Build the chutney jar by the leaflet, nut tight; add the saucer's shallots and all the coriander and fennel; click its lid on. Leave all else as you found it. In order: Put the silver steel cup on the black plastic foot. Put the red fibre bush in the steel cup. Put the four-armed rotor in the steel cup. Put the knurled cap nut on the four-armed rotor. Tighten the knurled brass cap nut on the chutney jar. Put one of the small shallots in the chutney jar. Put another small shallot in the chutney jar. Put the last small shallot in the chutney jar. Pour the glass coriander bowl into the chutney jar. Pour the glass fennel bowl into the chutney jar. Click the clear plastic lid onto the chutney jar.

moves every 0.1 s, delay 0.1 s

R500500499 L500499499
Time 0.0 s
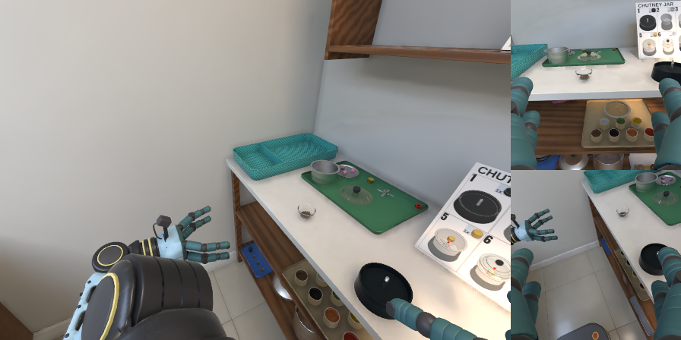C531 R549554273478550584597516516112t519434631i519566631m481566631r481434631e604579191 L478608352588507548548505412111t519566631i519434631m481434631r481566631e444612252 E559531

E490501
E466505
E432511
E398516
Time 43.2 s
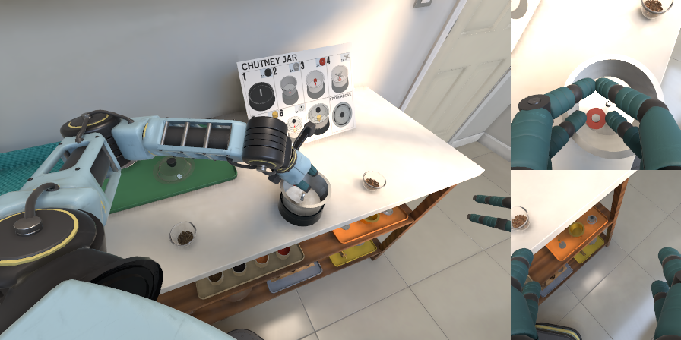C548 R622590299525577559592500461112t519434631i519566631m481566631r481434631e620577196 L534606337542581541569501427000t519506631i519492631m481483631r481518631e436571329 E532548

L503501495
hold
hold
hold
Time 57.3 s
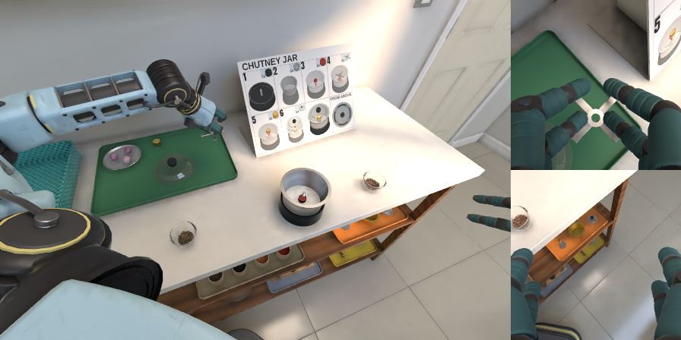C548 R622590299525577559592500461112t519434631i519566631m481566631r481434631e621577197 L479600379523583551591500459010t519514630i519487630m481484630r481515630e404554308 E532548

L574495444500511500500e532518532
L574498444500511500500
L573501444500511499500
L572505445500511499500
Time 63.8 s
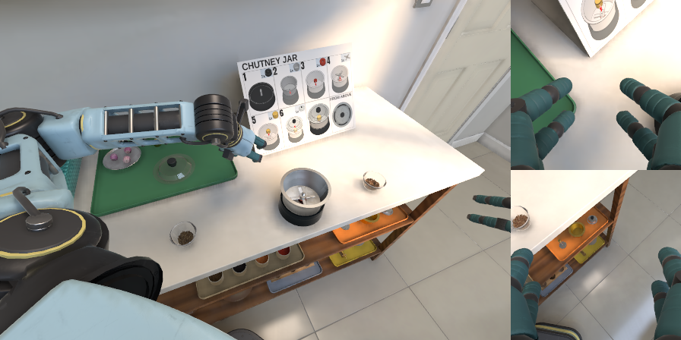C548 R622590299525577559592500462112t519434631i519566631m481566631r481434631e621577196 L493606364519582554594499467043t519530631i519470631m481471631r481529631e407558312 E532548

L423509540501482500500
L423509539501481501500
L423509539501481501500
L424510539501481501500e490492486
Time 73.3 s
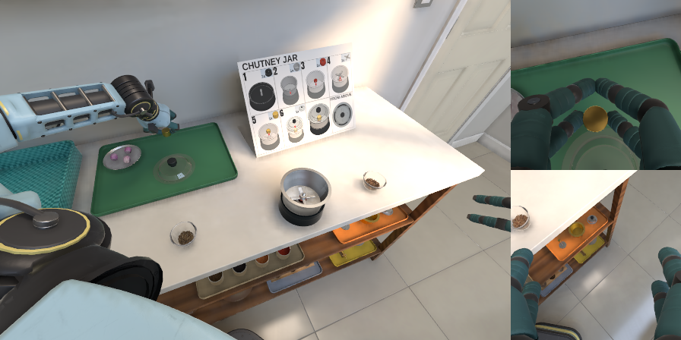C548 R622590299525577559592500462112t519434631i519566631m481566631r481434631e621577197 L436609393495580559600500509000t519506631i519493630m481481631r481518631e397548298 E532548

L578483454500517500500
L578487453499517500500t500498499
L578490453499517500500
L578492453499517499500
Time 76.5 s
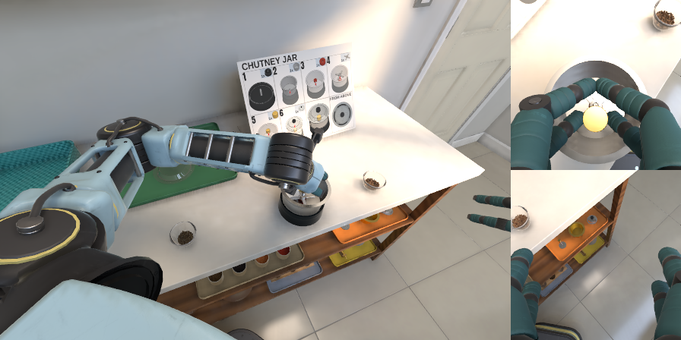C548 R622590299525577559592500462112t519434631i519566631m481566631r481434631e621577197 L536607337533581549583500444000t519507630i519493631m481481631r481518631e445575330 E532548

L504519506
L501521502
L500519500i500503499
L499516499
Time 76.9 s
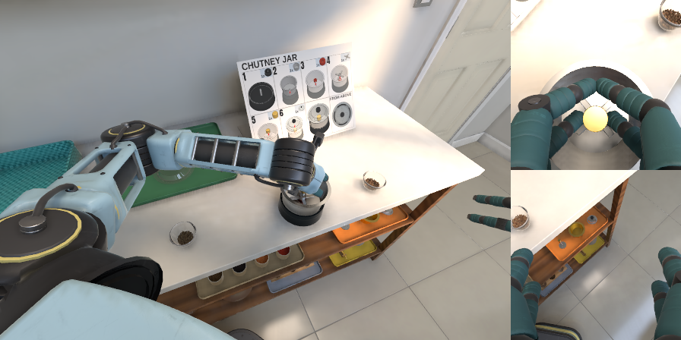C548 R622590299525577559592500462112t519434631i519566631m481566631r481434631e621577196 L538612339533581549583500444000t519506630i519493630m481481631r481518631e445576329 E532548

hold
L499506499
hold
hold
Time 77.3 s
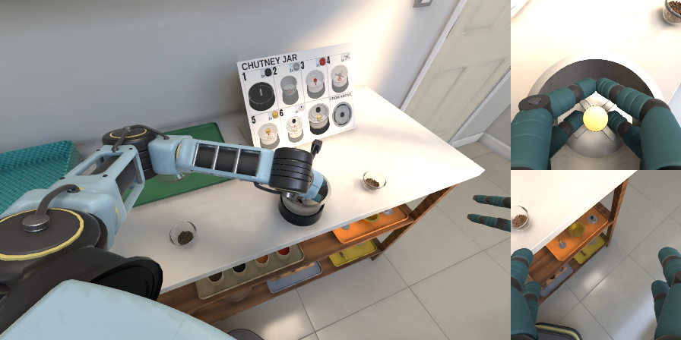C548 R622590299525577559592500462112t519434631i519566631m481566631r481434631e621577196 L538616339533580549583500444000t519506630i519493630m481482631r481518631e445578328 E532548

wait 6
Lt500501500i500500499m500503499r500497499
Lt500509501i500491501m500499500r500501500
Lt500515501i500485501m500496500r500505500
Lt500515500i500485501m500495500r500506500
hold
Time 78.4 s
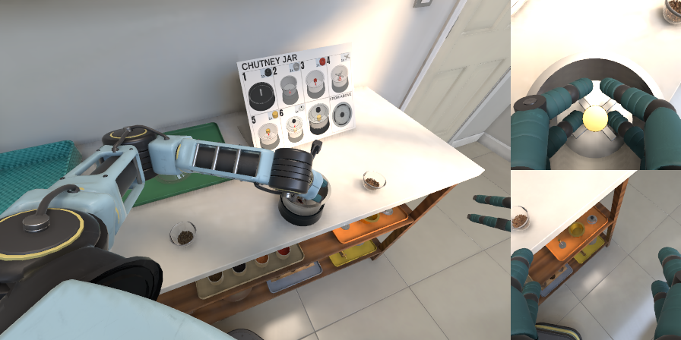C548 R622590299525577559592500462112t519434631i519566631m481566631r481434631e621577197 L538616339533581549583500444016t519517631i519484631m481479631r481520631e445578328 E532548

Lt500504500
Lr500501500
Li500499500
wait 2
Le500494502
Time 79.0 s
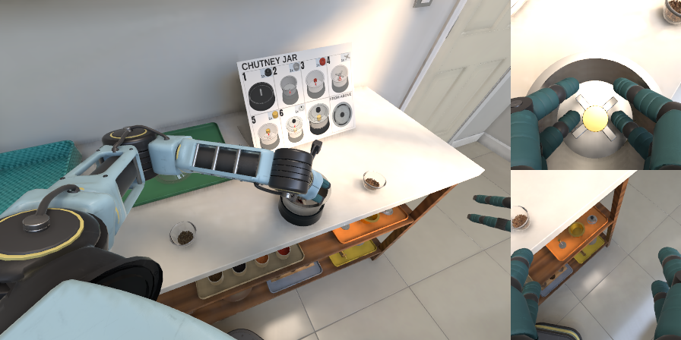C548 R622590299525577559592500462112t519434631i519566631m481566631r481434631e621577197 L538616339534580549583500444030t519523631i519477631m481476631r481524631e445578328 E532548

Le501483506
Le502473509
Le503466510
Le503462510
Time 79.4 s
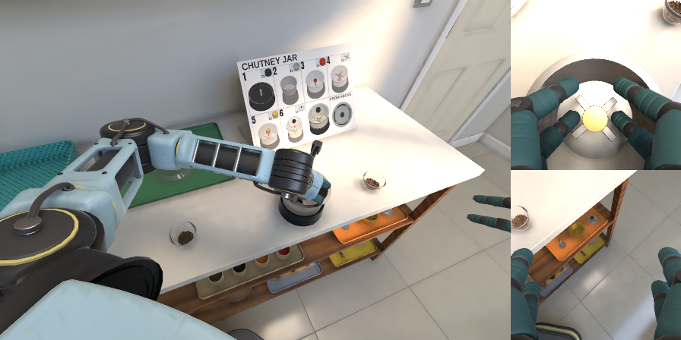C548 R622590299525577559592500462112t519434631i519566631m481566631r481434631e621577196 L538616339534580549583500444030t519523631i519477631m481476631r481524631e445574330 E532548

Le506462508
Le505469506
hold
hold
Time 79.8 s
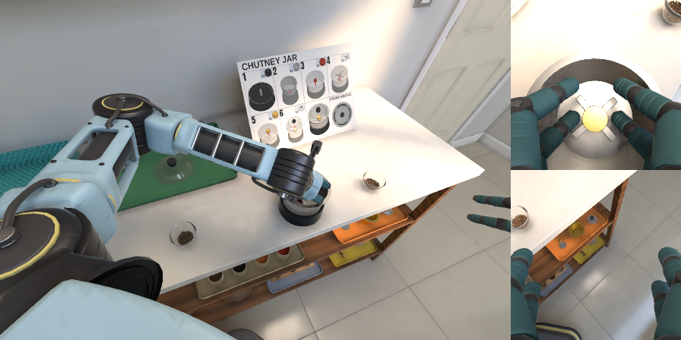C548 R622590299525577559592500462112t519434631i519566631m481566631r481434631e621577196 L538617339534580549583500444030t519523631i519477631m481476631r481524631e446563332 E532548

hold
hold
hold
L499484499
L500471499499499500500
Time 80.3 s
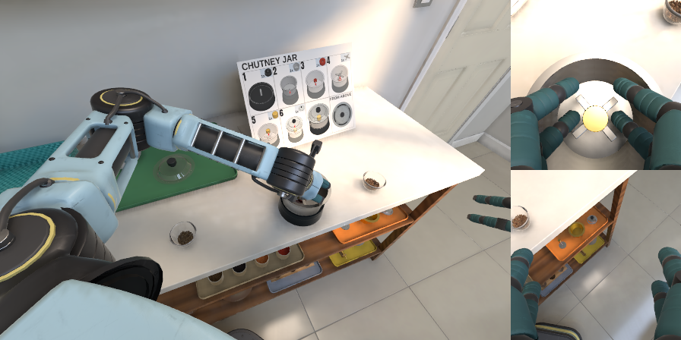C548 R622590299525577559592500462112t519434631i519566631m481566631r481434631e621577196 L538616339533580549583500444030t519523631i519477631m481476631r481524631e446561333 E532548

L501468498498492501500
L503474497495482502500
L505482496491467504500e543490504
L507486495487454504500
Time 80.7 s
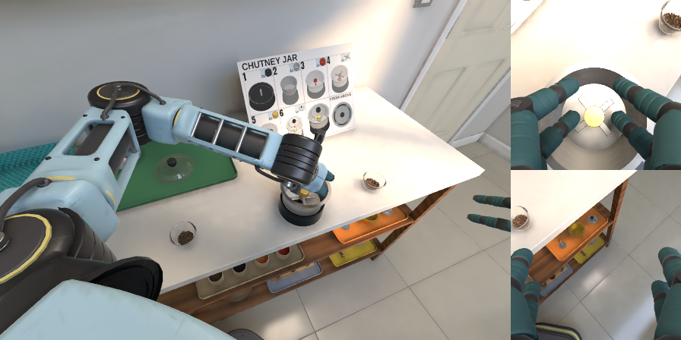C548 R622590299525577559592500462112t519434631i519566631m481566631r481434631e621577197 L538608339528582550588499453030t519523631i519477631m481476631r481524631e452557334 E532548

L508489493484445504500
L508491492482440502500e557496495
Re500498500 L507493492482438499500e546487494
Re500498500 L505495494482438496500e534486494
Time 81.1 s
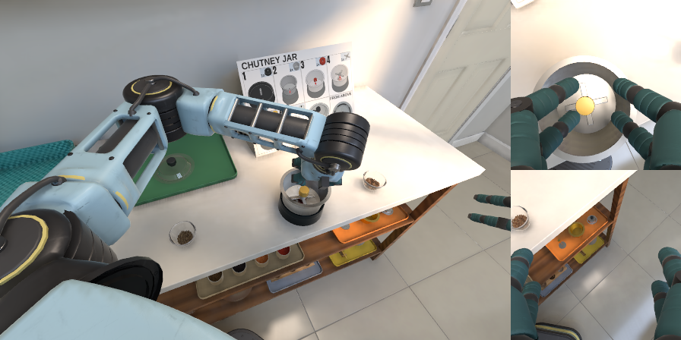C548 R622590299525577559592500461112t519434631i519566631m481566631r481434631e621577197 L539605337502590544600499499030t519523631i519477631m481476631r481524631e464556333 E532548

L504498497484438493500
L503499500485438490500
L502501502487438488500
L500503504488438485500
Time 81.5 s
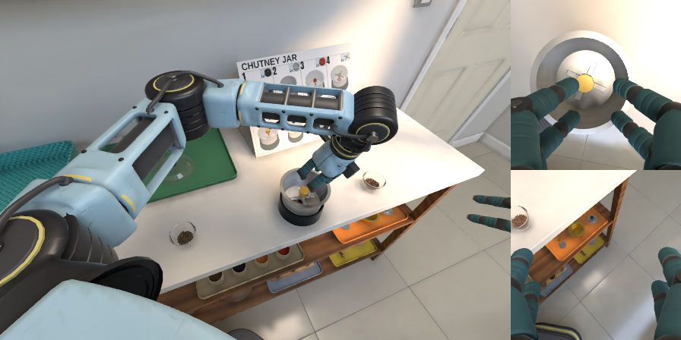C548 R622590299525577559592500462112t519434631i519566631m481566631r481434631e621577196 L541605335484597519574499567030t519523631i519477631m481476631r481524631e473554332 E532548

L498504506491438484500
L497505506494438482500
L495505507497438482500
L494505506500438481500
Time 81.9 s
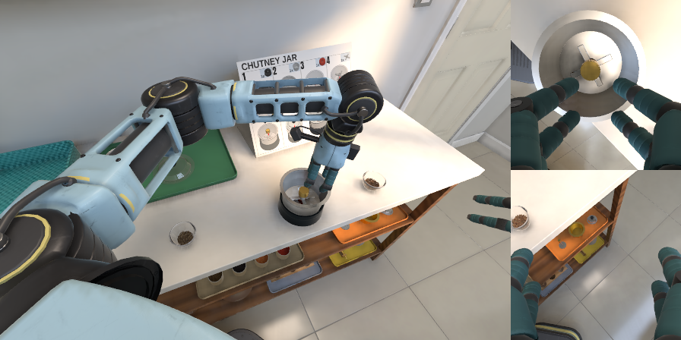C548 R622590299525577559592500462112t519434631i519566631m481566631r481434631e621577196 L541606337495600502517499598030t519523631i519477631m481476631r481524631e466558333 E532548

L493505506502438481500
L492505505505438482500
L491506504507440484500
L491506502509445486500
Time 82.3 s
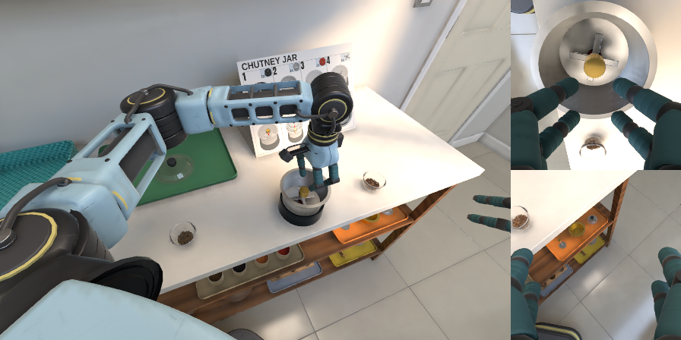C548 R622590299525577559592500462112t519434631i519566631m481566631r481434631e621577196 L540608339512599508453499588030t519523631i519477631m481476631r481524631e456562333 E532548

L493504501508456489500
L495503500506468492500
L497502499505478495500
L497501499504483497500
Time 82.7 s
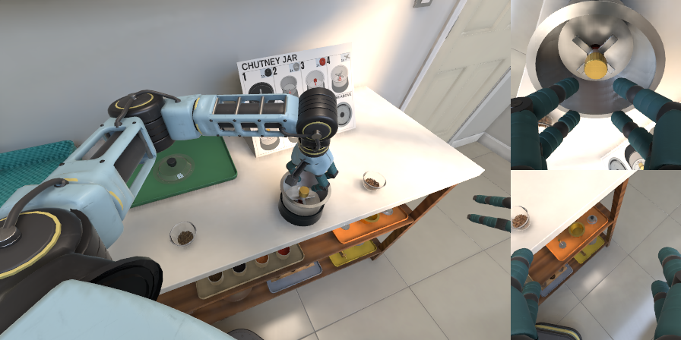C548 R622590299525577559592500462112t519434631i519566631m481566631r481434631e621577196 L538609340516596522419500558030t519523631i519477631m481476631r481524631e453563333 E532548

hold
L498500499
hold
L499500500500499500500
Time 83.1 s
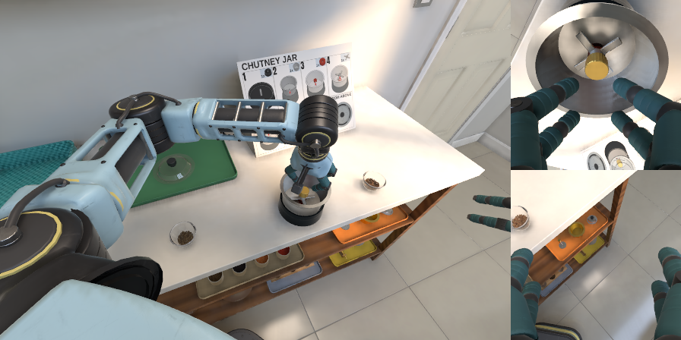C548 R622590299525577559592500462112t519434631i519566631m481566631r481434631e621577196 L538610340515595527412500548030t519523631i519477631m481476631r481524631e454564333 E532548

hold
hold
L499508499
L499517499
L499523499
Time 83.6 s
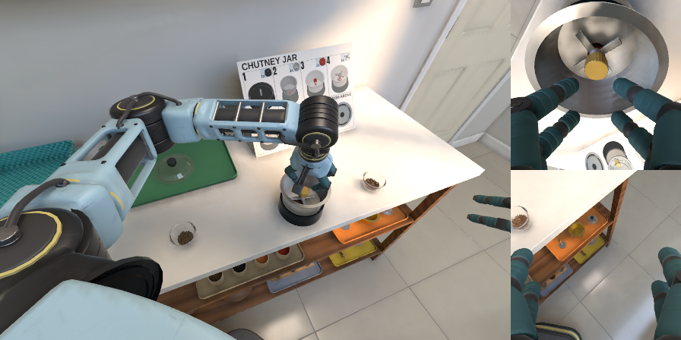C548 R622590299525577559592500462112t519434631i519566631m481566631r481434631e621577196 L538611340515595527412500548030t519523631i519477631m481476631r481524631e454564333 E532548

L499522499
L499515499
Lt500495500i500505500m500505500r500495500
hold
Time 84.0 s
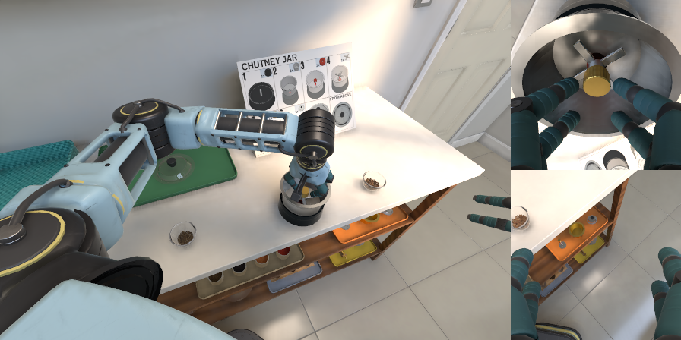C548 R622590299525577559592500462112t519434631i519566631m481566631r481434631e621577196 L538617340514595527412500548030t519523631i519477631m481476631r481524631e453567332 E532548

L499501500t500495500i500505500r500495500
Lt500496500i500504500m500505500r500495500
Lt500495498i500507498m500506498r500494498
Lt500490496i500516494m500514495r500486495
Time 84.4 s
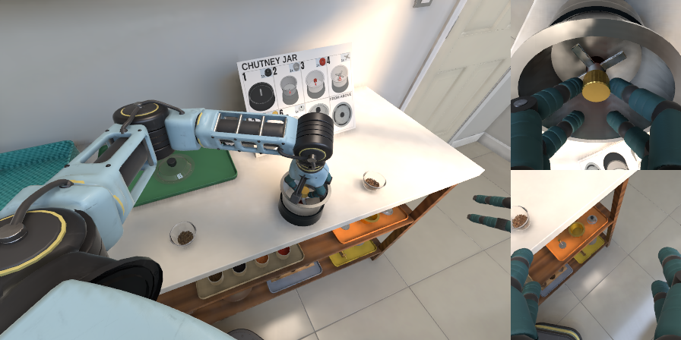C548 R622590299525577559592500462112t519434631i519566631m481566631r481434631e621577196 L538618340514595527412500548021t519519631i519481631m481481631r481519631e453567332 E532548

L500500499500501500500t500487494i500520491m500517492r500483492
L500499499500508500500t500489496i500517493m500511495r500489495
L501499498500515500500m500506498r500494498
L501499497501522500500i500515495m500502500r500498500
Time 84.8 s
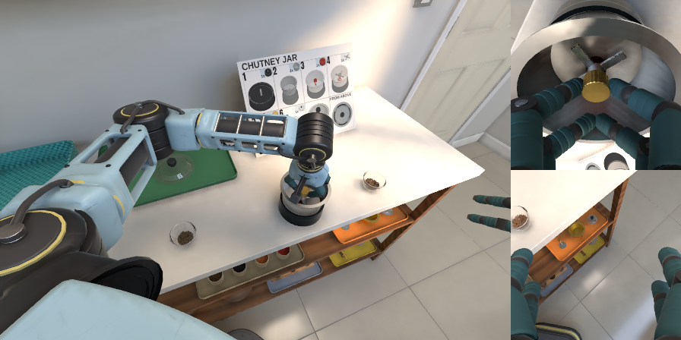C548 R622590299525577559592500462112t519434631i519566631m481566631r481434631e621577196 L538618340515595526413500549018t519517630i519483631m481494626r481506626e453567332 E532548

L502499497501527500500t500490497
L503499495500542500500t500491497i500514495m500501500r500499500
L503499494500557500500t500491498i500513496m500501500
L503499492500570500500t500492498i500511496m500499500r500501500
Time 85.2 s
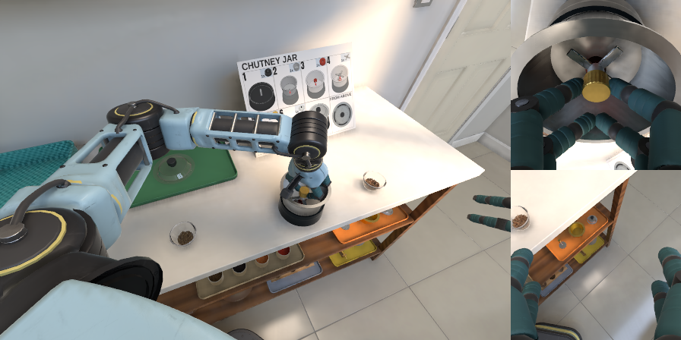C548 R622590299525577559592500462112t519434631i519566631m481566631r481434631e621577196 L539618339521595522429500571018t519518631i519483631m481493627r481507627e451567332 E532548

L502499491500576500500i500510497m500499501
L500500491500579500500t500493498i500509497m500497501r500503501
L498500491500580499500t500494498i500507497m500497501r500503501
L497500491500580499500i500507498m500497501r500504502
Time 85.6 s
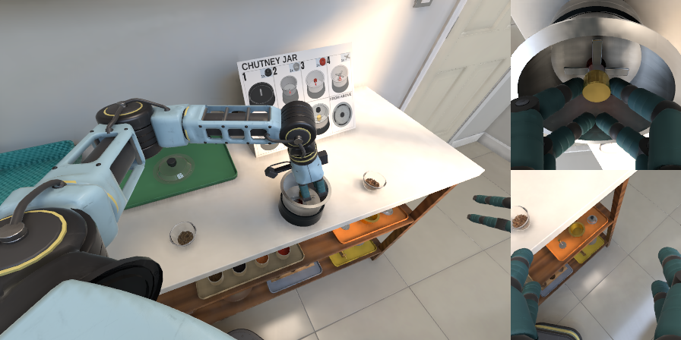C548 R622590299525577559592500462112t519434631i519566631m481566631r481434631e621577196 L540618336529596498508500600018t519518631i519483631m481491628r481508628e447566332 E532548

L495500491500580499500t500495499m500497501
L493499492500580499500t500494498i500508497m500499500r500501500
L492499493500580499500i500509497r500499500
L491500495500581500500
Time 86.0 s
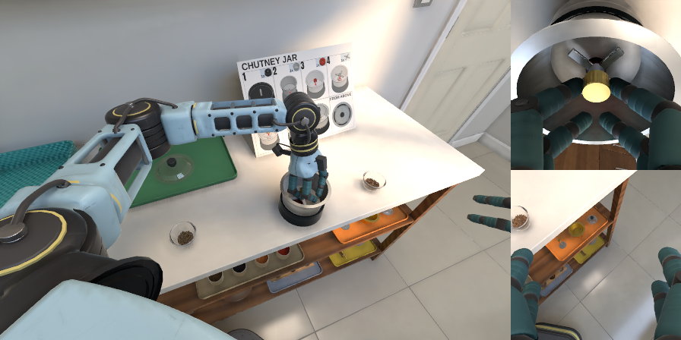C548 R622590299525577559592500462112t519434631i519566631m481566631r481434631e621577196 L539618333520595478573500569019t519518631i519483631m481489629r481511629e452567332 E532548

L490500497500581500500m500501500
L490500499500581500500t499493498i500510497m500502500r500498499
L490500500500580500500
L491500502500580500500r500499499
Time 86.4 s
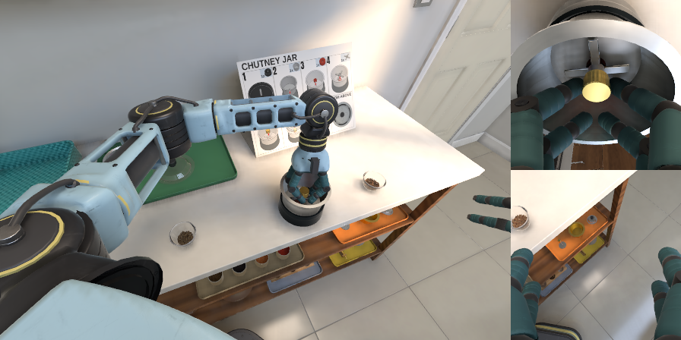C548 R622590299525577559592500461112t519434631i519566631m481566631r481434631e621577196 L535618332494595470598500480018t519518631i519483631m481490629r481510629e464565332 E532548

L492500504501580501500i500509497e528485498
L493499505501580501500t500494498m500499500r500501500e522480498
Re499502502 L494499507501581501500i500509497r500502501e516479499
L496499508501581501500t500495499i500509497m500498500e510483499
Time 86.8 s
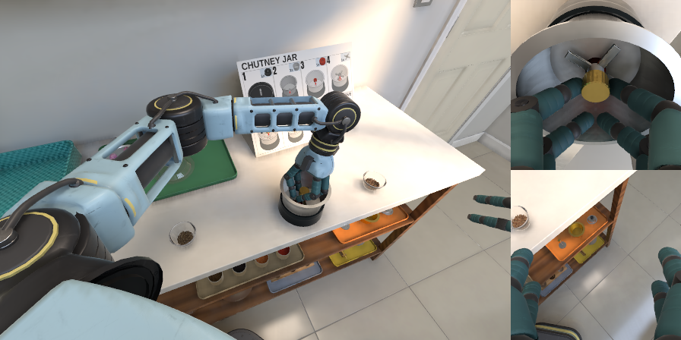C548 R622590299525577559592500461112t519434631i519566631m481566631r481434631e621577196 L532618334474595485550500414018t519517631i519482631m481490629r481509628e471561332 E532548

L497500509501581501500m500499500e503487500
Re500502502 L500499508501580501500e497488501
L501500508500579501500
L503500507500574501500
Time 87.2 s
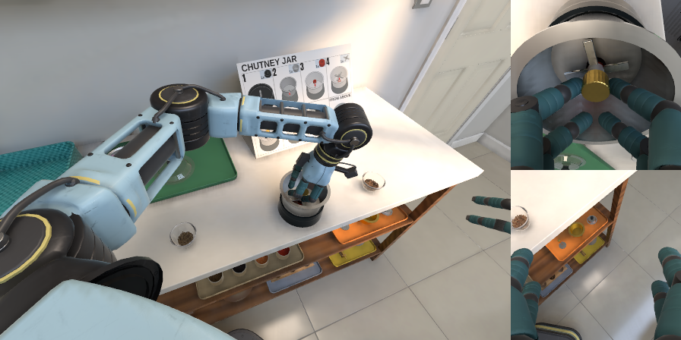C548 R622591299525577559592500462112t519434631i519566631m481566631r481434631e620578196 L532619337470595507478501402019t519517631i519482631m481489629r481511629e472558332 E532548

L503499506500565501500
L503499504500550501500t500496499i500508498m500499501r500501501
L502499502500535500500i500507498
L501500501500524500500m500498501r500502501
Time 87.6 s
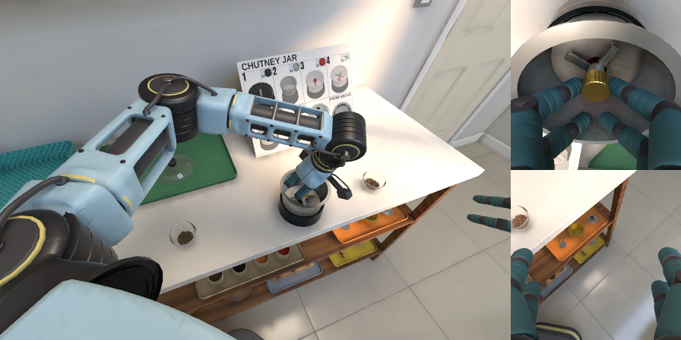C548 R622590299525577559592500462112t519434631i519566631m481566631r481434631e621577197 L534618339482595525419500441019t519518631i519482631m481489629r481511629e468555333 E532548

L501500501500518500500
L500500501500516500500t500497499i500506498m500498500r500502500
L501500501500515500500i500505498r500502500
L500500500m500498500
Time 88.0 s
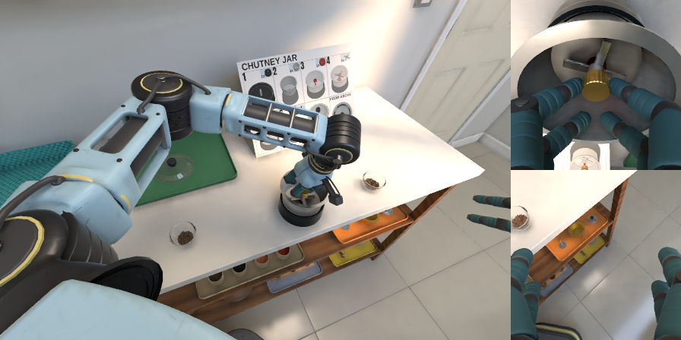C548 R622590299525577559592500462112t519434631i519566631m481566631r481434631e621577197 L534618340489595529407500464019t519518631i519482631m481487630r481513630e465554333 E532548

L499500500500506500500t500495499i500507498m500501500r500500499
Lt500494498i500509497m500503499r500497499
Lt500493497i500511496m500505498r500495498
Lt500493498
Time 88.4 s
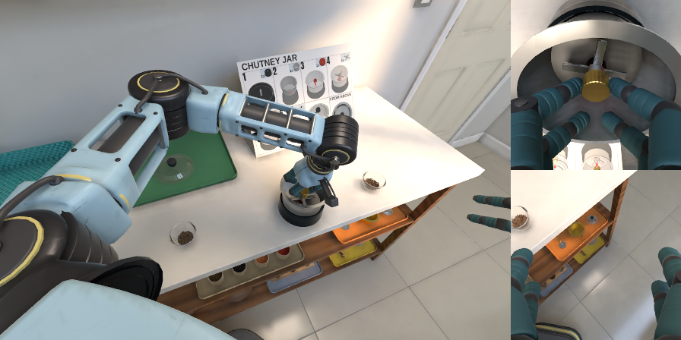C548 R622590299525577559592500462112t519434631i519566631m481566631r481434631e621577196 L535618340491595529404500470019t519518631i519482631m481487629r481513629e464554333 E532548

Lt499494498m500502499
Lt500495499i500508498r500499500
Lt500498499i500503499m500499500r500501500
Lt500501500i500499500m500498501r500503501
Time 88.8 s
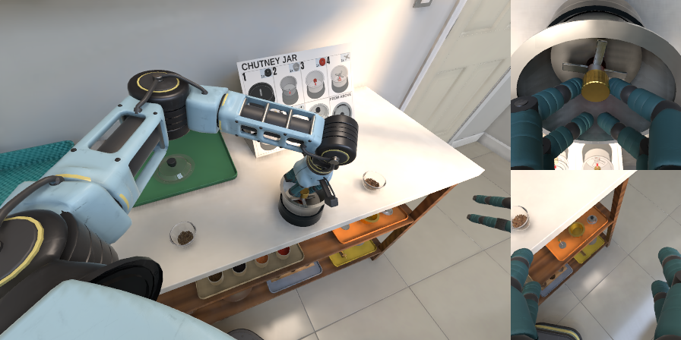C548 R622590299525577559592500462112t519434631i519566631m481566631r481434631e621577197 L535618340491595529404500471019t519517631i519482631m481490628r481509628e464554333 E532548

Lt500503500i500497500m500496501r500505501
Lt500505500i500495500m500494501r500506501
hold
Lt500502500i500498500m500494501r500506501
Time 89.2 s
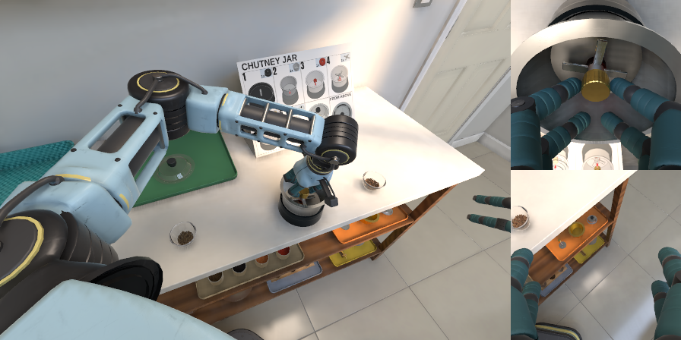C548 R622590299525577559592500462112t519434631i519566631m481566631r481434631e621577196 L535618340491595529404500471026t519521631i519478631m481486629r481514629e464554333 E532548

Lt500501500m500494501r500506501
L499498499m500494502r500506502
L499495499500496500500r500505501
L498491499500490500500m500497501
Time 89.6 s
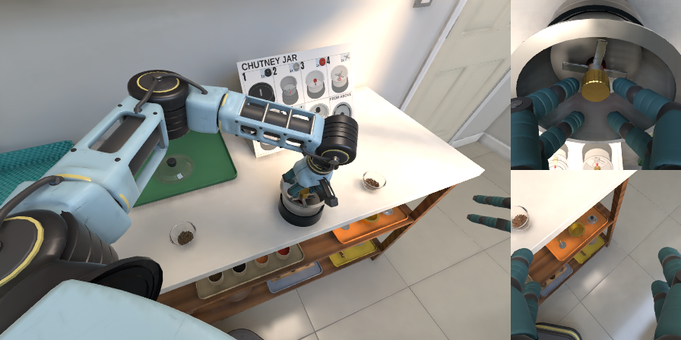C548 R622590299525577559592500462112t519434631i519566631m481566631r481434631e621577196 L535618340491595529404500471029t519523631i519477631m481480630r481520630e464554333 E532548

L497490499500475499500
L495490498500460499500
L494491496500444499500m500499500
L494492494500434500500
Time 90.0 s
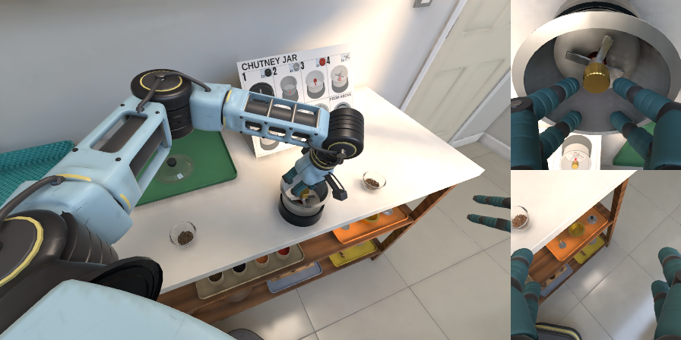C548 R622590299525577559592500462112t519434631i519566631m481566631r481434631e621577196 L534615340484595526416500446029t519523631i519477631m481478631r481522631e466553333 E532548

L494494492500428500500e518502497
L495496491500425501500e516498497
L497498490500424500500e510498498
L499499490500423500500e505500500
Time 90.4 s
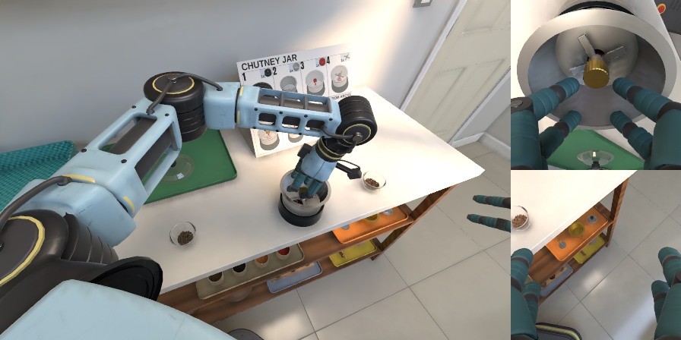C548 R622590299525577559592500462112t519434631i519566631m481566631r481434631e620577196 L532614337470595505485500401029t519523631i519477631m481477631r481523631e472554332 E532548

L500500491500423500500
L502499492500424500500
L503499493500424500500
L504499494499424499500
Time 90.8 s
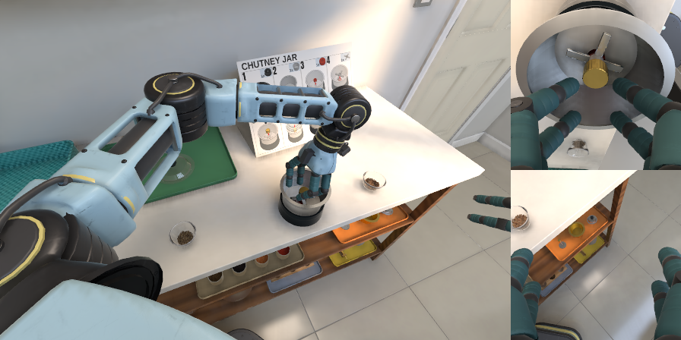C548 R622590299525577559592500462112t519434631i519566631m481566631r481434631e620577196 L533613334474595484553500415029t519523631i519477631m481477631r481523631e471554332 E532548

L505499495499423499500
L506499496499423499500
L507499498499423500500
L508499500499423500500
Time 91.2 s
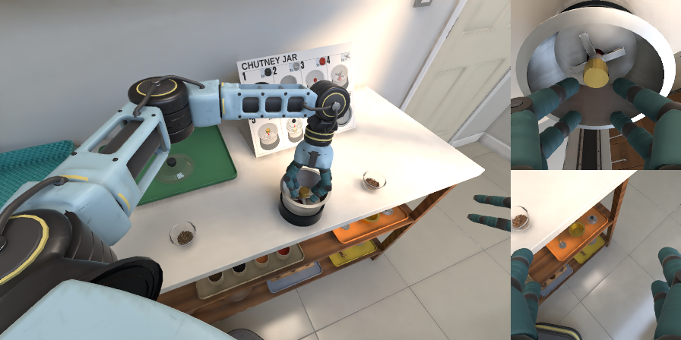C548 R622590299525577559592500462112t519434631i519566631m481566631r481434631e621577196 L535613332494595471598500480029t519523631i519477631m481477631r481523631e464556333 E532548

L508499502499423500500
L507500503499423499500
L506499504499423499500
L504499505499423499500
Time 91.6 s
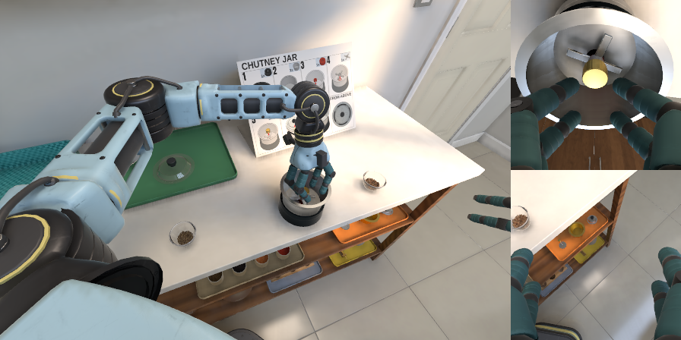C548 R622590299525577559592500462112t519434631i519566631m481566631r481434631e621577196 L538613333517595476582500557029t519523631i519477631m481477631r481523631e454557334 E532548

L503499506499424499500
L502499507499424498500
L501499507499424498500
L499499507499423498500
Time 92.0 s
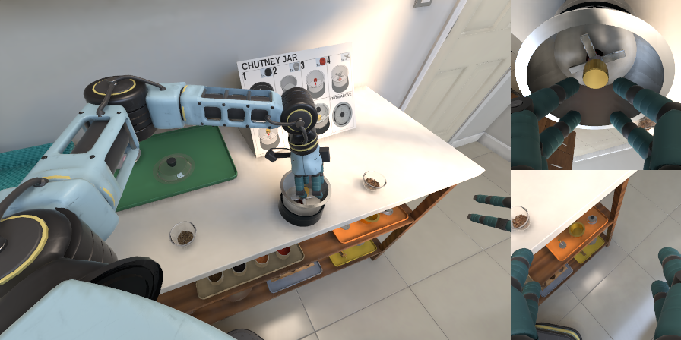C548 R622590299525577559592500462112t519434631i519566631m481566631r481434631e621577196 L540613336530595499505500600029t519523631i519477631m481477631r481523631e447556333 E532548

L498499507500424499500
L496499506500428499500
L496499505500442499500
L496499503500458499500
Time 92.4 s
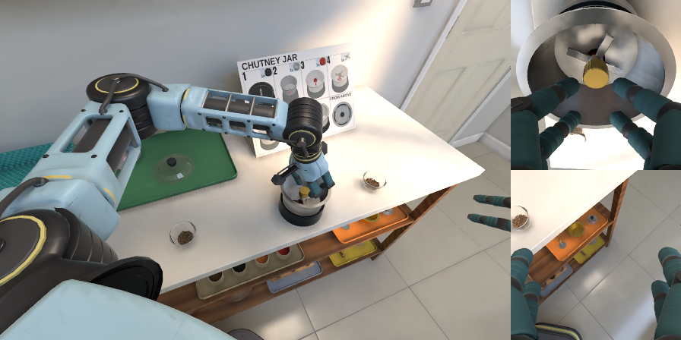C548 R622590299525577559592500462112t519434631i519566631m481566631r481434631e621577197 L539613338524595518441500581029t519523631i519477631m481477631r481523631e449555333 E532548

L497499502500471499500e511497501
L497499501500479500500
L498499501500483500500
L498499500500485500500
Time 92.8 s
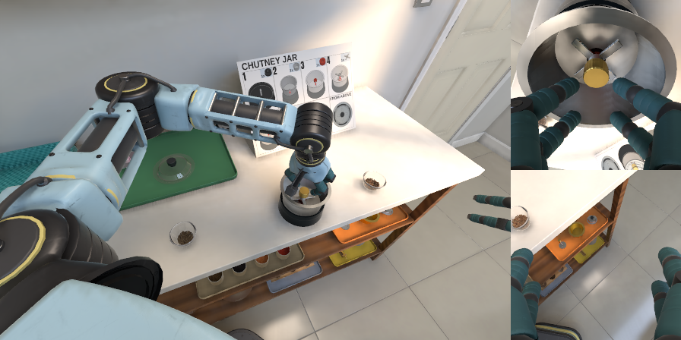C548 R622590299525577559592500462112t519434631i519566631m481566631r481434631e621577196 L538613339518595525418500557029t519523631i519477631m481477631r481523631e452555334 E532548

L498499500500489500500
hold
hold
L499500499
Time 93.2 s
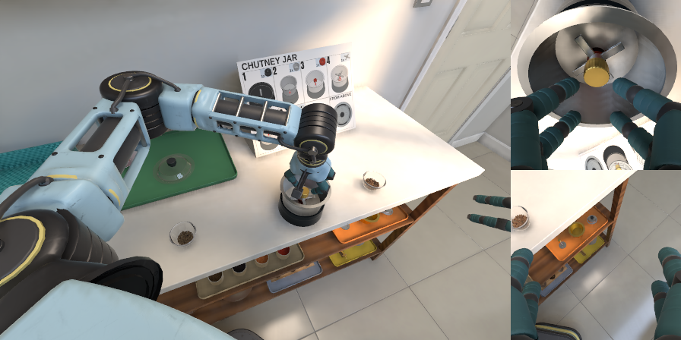C548 R622590299525577559592500462112t519434631i519566631m481566631r481434631e621577196 L538613340515595527412500547029t519523631i519477631m481477631r481523631e454554334 E532548

L499500499
hold
L499501499
L499508499
L498516498
L498516498
